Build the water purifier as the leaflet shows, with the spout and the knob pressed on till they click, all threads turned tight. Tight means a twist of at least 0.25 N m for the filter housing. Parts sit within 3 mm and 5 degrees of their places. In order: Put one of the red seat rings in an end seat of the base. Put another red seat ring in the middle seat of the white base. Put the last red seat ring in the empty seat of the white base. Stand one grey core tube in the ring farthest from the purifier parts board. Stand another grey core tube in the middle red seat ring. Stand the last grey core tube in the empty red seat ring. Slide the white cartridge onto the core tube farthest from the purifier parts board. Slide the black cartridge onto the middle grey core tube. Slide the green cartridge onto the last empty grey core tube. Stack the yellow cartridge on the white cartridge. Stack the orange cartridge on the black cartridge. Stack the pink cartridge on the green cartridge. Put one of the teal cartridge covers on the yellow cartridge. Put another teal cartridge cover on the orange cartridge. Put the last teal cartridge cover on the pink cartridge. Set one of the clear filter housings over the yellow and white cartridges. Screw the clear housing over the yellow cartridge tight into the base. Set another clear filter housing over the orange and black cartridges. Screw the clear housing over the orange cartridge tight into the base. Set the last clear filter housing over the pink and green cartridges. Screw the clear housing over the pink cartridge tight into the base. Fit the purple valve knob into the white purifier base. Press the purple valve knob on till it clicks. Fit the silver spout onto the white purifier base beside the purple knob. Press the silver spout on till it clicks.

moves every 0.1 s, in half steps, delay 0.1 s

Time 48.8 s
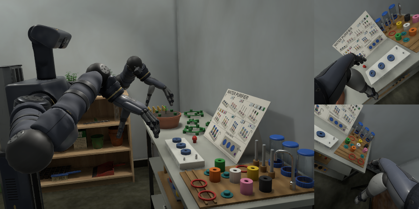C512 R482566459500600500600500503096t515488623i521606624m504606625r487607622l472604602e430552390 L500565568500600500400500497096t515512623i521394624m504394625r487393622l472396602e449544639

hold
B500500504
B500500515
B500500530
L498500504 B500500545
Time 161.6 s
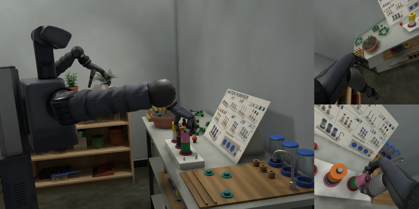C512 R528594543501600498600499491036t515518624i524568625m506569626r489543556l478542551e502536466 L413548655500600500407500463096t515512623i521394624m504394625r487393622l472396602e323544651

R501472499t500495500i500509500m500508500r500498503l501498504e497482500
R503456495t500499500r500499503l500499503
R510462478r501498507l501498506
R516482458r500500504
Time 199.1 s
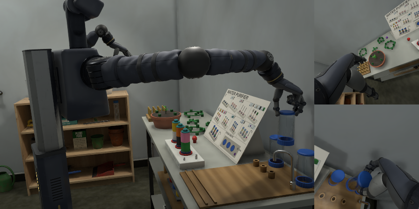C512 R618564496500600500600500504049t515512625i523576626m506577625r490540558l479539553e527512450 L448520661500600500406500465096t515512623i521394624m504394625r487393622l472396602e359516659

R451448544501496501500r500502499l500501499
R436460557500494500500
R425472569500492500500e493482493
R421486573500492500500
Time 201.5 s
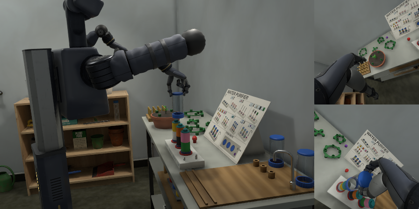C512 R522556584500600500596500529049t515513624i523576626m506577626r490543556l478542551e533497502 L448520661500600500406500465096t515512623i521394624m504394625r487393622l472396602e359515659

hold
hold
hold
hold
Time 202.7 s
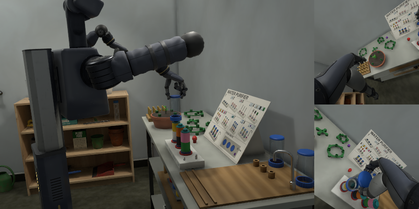C512 R521560586501600500596499529049t515513624i523576626m506577626r490543556l478542551e532498506 L448520661500600500406500465096t515512623i521394624m504394625r487393622l472396602e359515659

R500558500
R500576497
R501580499e504540513
R500572500e502532511
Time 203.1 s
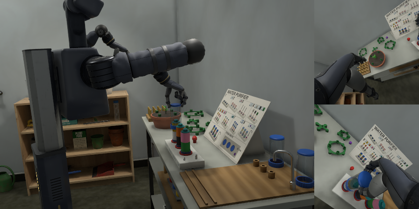C512 R521573586500600500596500529049t515513624i523576626m506577626r490543556l478542551e533505508 L448520661500600500406500465096t515512623i521394624m504394625r487393622l472396602e359515659

R499556501
R497538500
R499524499
R501514499
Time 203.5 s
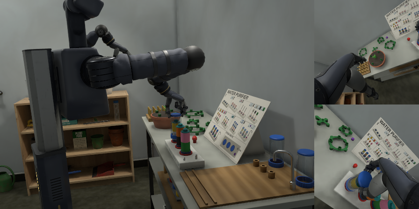C512 R521584586500600500596500530049t515513624i523576626m506577626r490543556l478542551e534511510 L448520661500600500406500465096t515512623i521394624m504394625r487393622l472396602e359515659

R501508499
R500504500
hold
hold
Rt502519498
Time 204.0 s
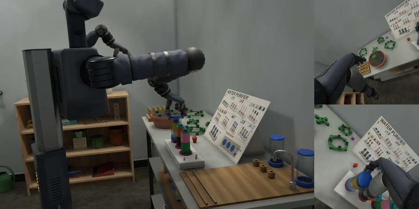C512 R521585586500600500596500529049t514513624i523576626m506577626r490543556l478542551e534513510 L448520661500600500406500465096t515512623i521394624m504394625r487393622l472396602e359515659

R500500500500502500500
R499500499500516500500
R497500497500532500500
R497500497501544501500
R496500498500552500500e486512542
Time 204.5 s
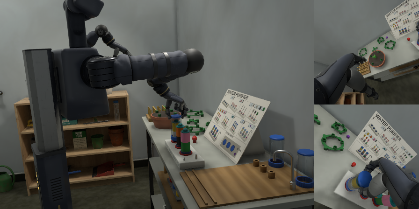C512 R521585586500600500599500514049t515513625i524576626m506577626r490543556l478542551e533514513 L448520661500600500406500465096t515512623i521394624m504394625r487393622l472396602e359515659

R496500498500556500500
R497500500500552500500
R497500500499534501500
hold
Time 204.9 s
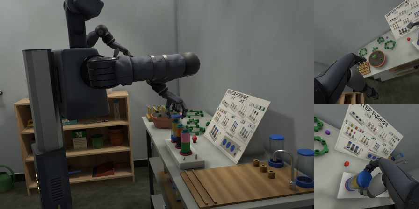C512 R521585585500600500598500480049t515514625i524577626m506578626r490543556l478542551e530517521 L448520661500600500406500465096t515512623i521394624m504394625r487393622l472396602e359516659

hold
Rt501513498i499492498m500492498
R497496500500496500500t500504500i500497500m500497500
R497494500500492500500t500499500i500501500m500501500
R497494500500484500500t500498500i500502500m500502500
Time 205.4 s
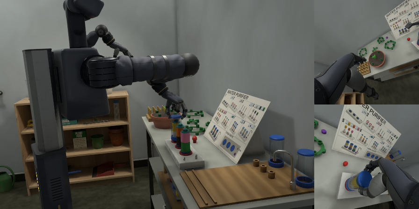C512 R521585585500600500597500475050t515513625i524577625m507578626r490543556l478542551e530518522 L449520661500600500406500465096t515512623i521394624m504394625r487393622l472396602e359516659

R497494500501450501500t499497500i500503500m500503500e513476464
R500496500501416501500t499496500i500503500m500504500
R500498497501398499500t500497500i500505500m500504500r500498504l500498504e524474416
R500500497501394499500t500499500i500504500m500502500l500499503
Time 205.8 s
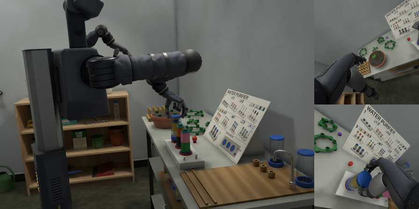C512 R521584586499600500600501510056t515510625i524581626m507582626r490543556l478542551e532514515 L448520661500600500406500465096t515512623i521394624m504394625r487393622l472396602e359516659

R500500500500394500500i500502500m500501500r500498507l501498506e516480407
R500500500500396500500t500501500m500500499l501500503
R500498500501400501500r500500504l500500503e504478427
R500500497501404501500r500500502l500500502e497462452
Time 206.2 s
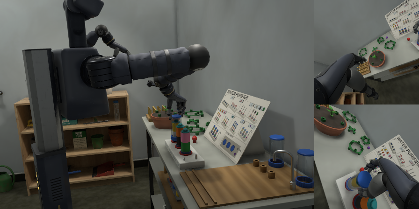C512 R520584585500600499572500570060t515509625i524584626m507584626r490541561l478540556e536510497 L448520661500600500406500465096t515512623i521394624m504394625r487393622l472396602e359515659

R501498499501418501500r500500502
R503498500501432501500r500500502
R503498503501442501500l500500501
R503500503501446499500e503514495
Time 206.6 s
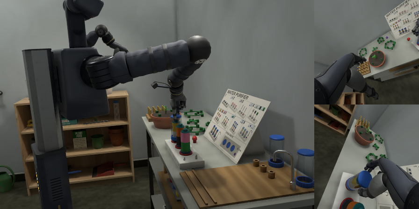C512 R520584585500600499515501599060t515510625i524584626m507584625r490540565l478540558e535502490 L448520661500600500406500465096t515512623i521394624m504394625r487393622l472396602e359515659

R501500501501446499500e509552486
R501500499500438500500l501499501e511586485
R503500497500430500500e507592499
R500502497500418500500
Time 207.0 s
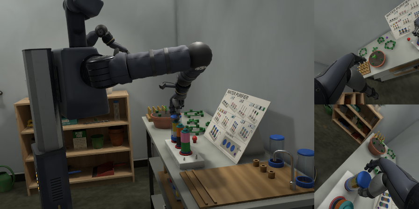C512 R521584586500600500469500595060t515510625i524584626m507584625r490541566l478540559e536511488 L448520661500600500406500465096t515512623i521394624m504394625r487393622l472396602e359515659

R499500501500406500500
R499500501500398500500e493534570
R499500501500396500500
R500500500500394500500e482510600
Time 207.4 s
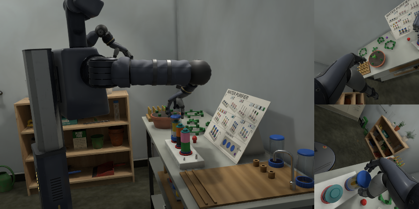C512 R521584585500600500417500556060t515510625i524584626m507584625r490541566l479539560e536524497 L448520661500600500406500465096t515512623i521394624m504394625r487393622l472396602e359515659

R500500500500394500500
R500500500500394497500e470486602
R500500500500394497500
R501498499499422499500
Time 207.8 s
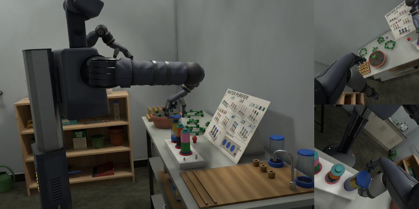C512 R520584585499600501401499483060t515510625i524584626m507584625r490541566l479539560e531525518 L448520661500600500406500465096t515512623i521394624m504394625r487393622l472396602e359516659

R501500499497462497500e484488530
hold
hold
hold
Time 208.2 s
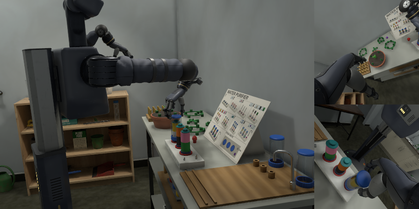C512 R521584586500600500414500449060t515510625i524584626m507584625r490541566l479539560e528523526 L448520661500600500406500465096t515512623i521394624m504394625r487393622l472396602e358515659

hold
R500500503500500500500
hold
hold
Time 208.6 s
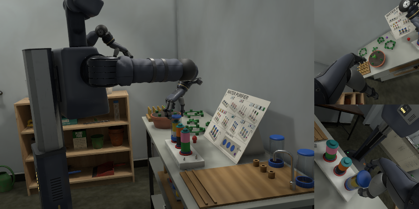C512 R521584586500600500414500449060t515510625i524584626m507584625r490541566l479539560e528523526 L448520661500600500406500465096t515512623i521394624m504394625r487393622l472396602e358515659

Rm500499500
R500502500t500504500i500496500m500495500
R500504500
R500506500500506500500i500496500m500495500
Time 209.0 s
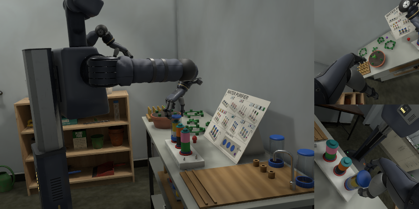C512 R521584586500600500414500449058t515510625i524584626m506583625r490541566l479539560e527523527 L448520661500600500406500465096t515512623i521394624m504394625r487393622l472396602e358515659

R500506500500510500500t500504500i500495500m500495500
R501504499500514500500i500500499m500501500
R501502499500522500500t500502500i499499500m500499500
R501502499500552500500t501508499i499496499m500496499r500500499l500500498
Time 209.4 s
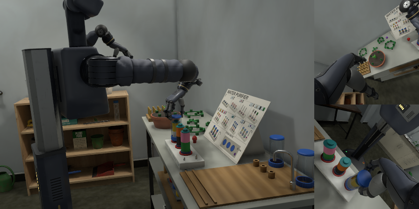C512 R520585586500600500411500455052t515513625i524580626m507579625r490541566l479539560e528524525 L448520661500600500406500465096t515512623i521394624m504394625r487393622l472396602e358515659

R500502500500584500500t502515498i499492499m500491498r500500497e529504431
R501500499500600500500t503517497i499491499l501500497
R500498497501604501500t503518497i499490499m499491498r500500497e529494404
R500500497501604501500r500500497l501501497
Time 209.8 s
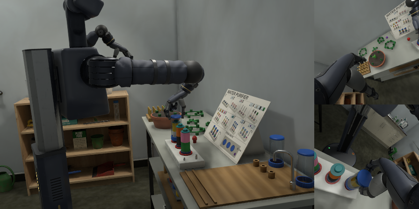C512 R521586586501600499400501505049t514515624i524579625m507578625r490541564l479539558e533525513 L448520661500600500406500465096t515512623i521394624m504394625r487393622l472396602e359515659

R499500499500604500500
R499498499501604499500r500500497l500500498e510464418
R499498499503600500500r500500497l500500498e504438435
R497500500503586500500
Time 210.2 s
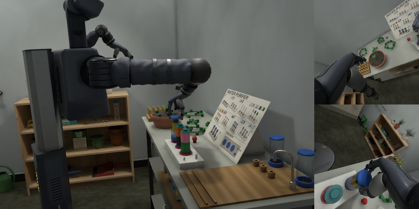C512 R521586586501600499425501566048t514515624i524579625m506577625r490540561l479540555e537521494 L448520661500600500406500465096t515512623i521394624m504394625r487393622l472396602e359516659

R497500500501572501500r500501497l500501498
R497498500501562501500
R494498500500554500500e494452505
R494500500500550500500r499501499l500501499
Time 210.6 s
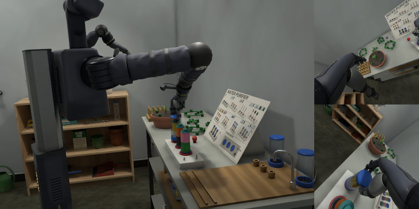C512 R521586585500600500480500598049t514514624i523578625m506577625r491541557l479540552e536507489 L449520661500600500406500465096t515512623i521394624m504394625r487393622l472396602e359516659

R494500500500554500500
R496500501500560500500
R496500501500572500500
R496500501500588500500
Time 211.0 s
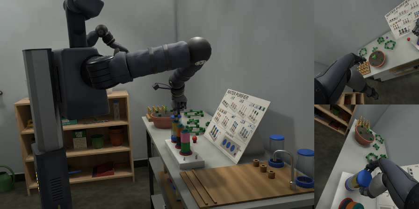C512 R521586585499600500519500598048t513514624i523578625m506577625r490542556l478541551e536505490 L449520661500600500406500465096t515512623i521394624m504394625r487393622l472396602e359515659

R496500504500598497500t506519497r500501499e500528559
R496498504500602497500
R496498504499604499500e488516591
R497500505500604500500
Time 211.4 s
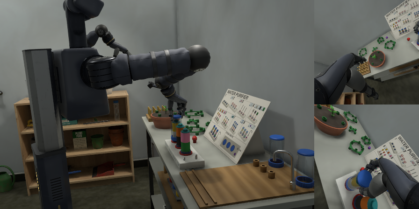C512 R521586585500600500577500564048t513514624i523578625m506577625r490542556l478541551e536511500 L448520661500600500406500465096t515512623i521394624m504394625r487393622l472396602e359516659

R497498505499604499500e478522592
R497498505499604499500
R498498507499578499500
R498498507499536499500
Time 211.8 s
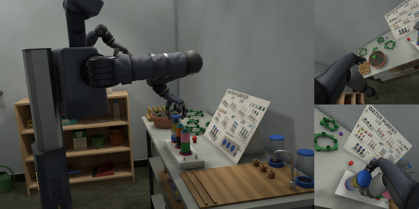C512 R521586585499600500600501494049t513514624i523578625m505577625r490543556l478541551e532517518 L448520661500600500406500465096t515512623i521394624m504394625r487393622l472396602e358515659

R500498506
hold
Rt507518497i499492499
Rt503508499i500496499m500496499
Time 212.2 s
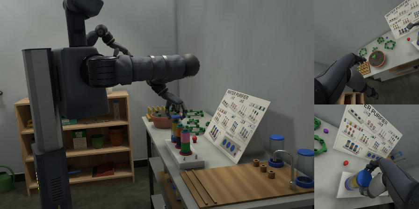C512 R521586585500600500598500478048t513515624i523579625m505577625r490543556l478541551e530518521 L448520661500600500406500465096t515512623i521394624m504394625r487393622l472396602e358515659

R500494506t499500500i501500500m500501500
R500492506501496499500t499498500i500501500m500502500e499488501
R500492506501490499500t500497500i500502500m500503500
R500492503500464500500t501496500i500504500m500503500
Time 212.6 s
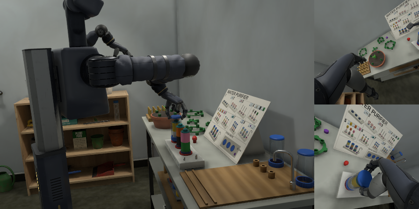C512 R521585585500600500598500479052t512513624i524580625m505579625r490543556l478541551e530518521 L448520661500600500406500465096t515512623i521394624m504394625r487393622l472396602e359515659

R500496500500428500500
R500498497500402500500i500502500m500501500e524474422
R500500497500394500500r500499502l500499502
R501500499500394500500t501500500m501501500r500499504l500499503e516478410
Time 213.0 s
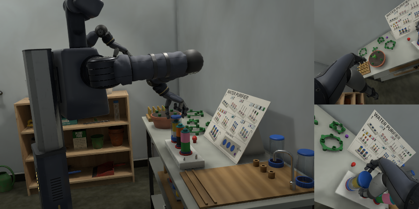C512 R520585586500600500597500524059t513510624i523584625m505582625r490543556l478541551e534514511 L448520661500600500406500465096t515512623i521394624m504394625r487393622l472396602e359515659

R501502499500396500500m501501500r500497505l501497504
R500498500500400500500t501500500r500499506l501499505e506478422
R499500499501404501500t501500500e499466448
R501500499501414501500r500501503l500500503
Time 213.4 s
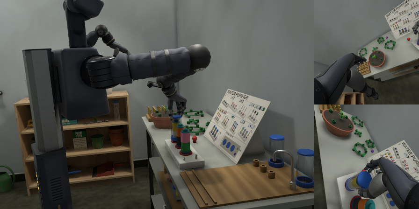C512 R520585586500600499554501584059t514509624i523584625m506583625r490540561l479539556e536509494 L448520661500600500406500465096t515512623i521394624m504394625r487393622l472396602e359515659

R501498499501428501500r500500502e493458490
R501498501501440501500r500500502l500500502
R503498503501446499500
R501500501501450499500r500500501e508542488
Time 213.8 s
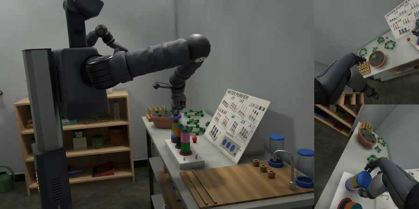C512 R520585585500600500502500600059t515509624i523584625m506583625r490540565l478539559e535501491 L448520661500600500406500465096t515512623i521394624m504394625r487393622l472396602e359515659

R501500499500446500500
R502500496500438500500t500501500
R501500499500428500500
R499502501500414500500
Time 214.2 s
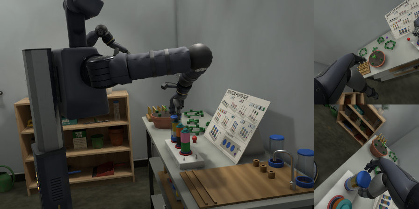C512 R521584585500600500463500593059t515509624i523584625m506583625r490541566l478539560e536512489 L448520661500600500406500465096t515512623i521394624m504394625r487393622l472396602e359515659

R497500503500402500500e497548559
R499500501500396500500
R500500500500394500500e485518594
R500500500500394500500
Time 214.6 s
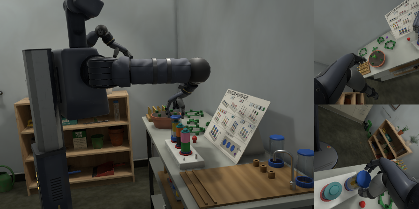C512 R521585586500600500413500549059t515510624i523584625m506583625r490540566l478539560e536523500 L448520661500600500406500465096t515512623i521394624m504394625r487393622l472396602e359516659

R500500500499394499500e470500599
R499502499499394499500
R500500500500398497500e465492587
R501500499500432497500
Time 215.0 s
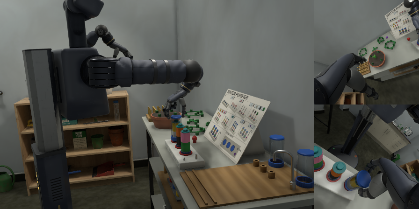C512 R520585586499600501401499484059t515510624i523584625m506583625r490540566l478539560e530524520 L448520661500600500406500465096t515512623i521394624m504394625r487393622l472396602e359516659

hold
R503500497497496497500
hold
hold
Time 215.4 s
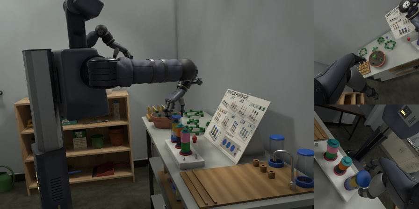C512 R521585586500600500415500447059t515510624i523584625m506583625r490540566l478539560e527523527 L448520661500600500406500465096t515512623i521394624m504394625r487393622l472396602e359516659

R500502500500500500500t500504500i500496500m500497500
R500504500t500506500i500495500m500495500
R501506499500504500500i500495500
R501504499501510499500t500505500i501500500m500495500
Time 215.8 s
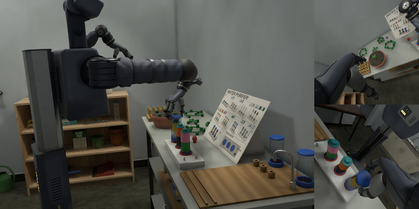C512 R520585586500600500415500447054t515512624i523581625m506581625r490540566l478539560e527523527 L448520661500600500406500465096t515512623i521394624m504394625r487393622l472396602e359516659

R500504500501514499500t500501500i500499500m500499500
R500502500500522500500t501507500i500496500m500497500r500500499l500500499
R500502500500552500500t502514499i499492500m500494499r500500497l501500497e518500460
R501502499500584500500t503518497i499491499m500492498
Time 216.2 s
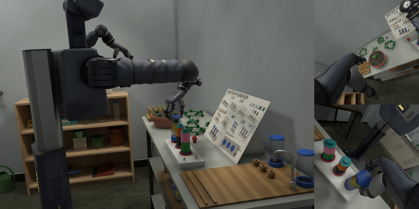C512 R520585586500600500410500456051t514514624i524580625m506579625r490540566l478539560e528524525 L448520661500600500406500465096t515512623i521394624m504394625r487393622l472396602e359516659

R501502499501600501500r500500497
R500502497501602501500t502518497i499490499m500491498r500500497l501500498e529500407
R499502499501602501500t503518497l501500498
R499502499500604500500r500500497l500500498e517480405
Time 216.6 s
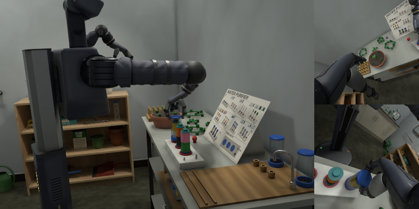C512 R521586586501600500402501521049t514515624i524579625m506578625r490540562l479539556e534524508 L448520661500600500406500465096t515512623i521394624m504394625r487393622l472396602e359516659

R499502499500602500500l500500498
R499502499501598501500r500501497l500500498e505456437
R497502500503586500500 Le500500500
R496502501501572499500r500501498l500501498e495424486
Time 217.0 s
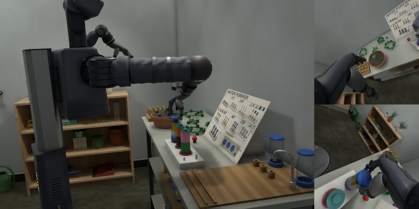C512 R521586586500600499442501582049t514515624i524579625m506578625r490540559l479539554e537518492 L448520661500600500406500465096t515512623i521394624m504394625r487393622l472396602e359515659

R496500501500562500500
R497502500500554500500e491438511
R494502500500550500500t504519498i499492499r499501499l500501499e495470507
R494502500500552500500
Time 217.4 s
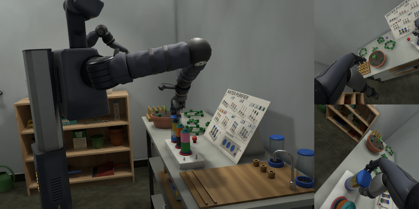C512 R521586585500600500486500599049t514514624i524578625m506577625r490541557l479540552e535504490 L448520661500600500406500465096t515512623i521394624m504394625r487393622l472396602e359516659

R496502501500554500500
R496502501499564499500t506519497r500501499l500501499
R496502501499582499500
R496502504500596497500e503534545
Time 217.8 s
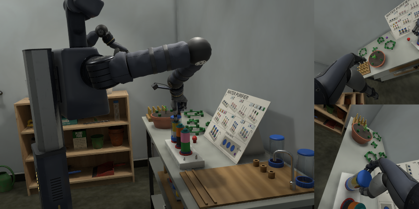C512 R521586585499600500527501596049t513514624i524578625m506578625r490542556l478541551e536505491 L449520661500600500406500465096t515512623i521394624m504394625r487393622l472396602e359515659

R496502504500600497500
R497502505499602499500e489518590
R497502505499604499500
R497502505499604499500e479522594
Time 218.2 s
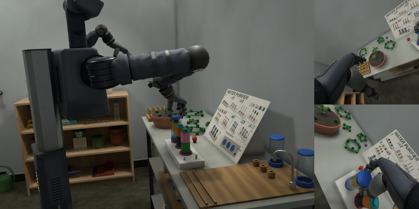C512 R521586585499600500584501555049t514514624i524578625m506578625r490543556l478542550e535511503 L448520661500600500406500465096t515512623i521394624m504394625r487393622l472396602e359515659

R498502507499604499500t507519497
R498500507499584499500
R498500507499544499500
hold
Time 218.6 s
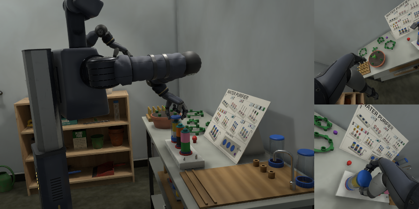C512 R521586585499600501599501487049t514515624i523579625m506578625r490543556l478542550e531517519 L448520661500600500406500465096t515512623i521394624m504394625r487393622l472396602e359515659

R500500506499502499500
hold
hold
R501498507500498500500t503510499i499495499m500496499
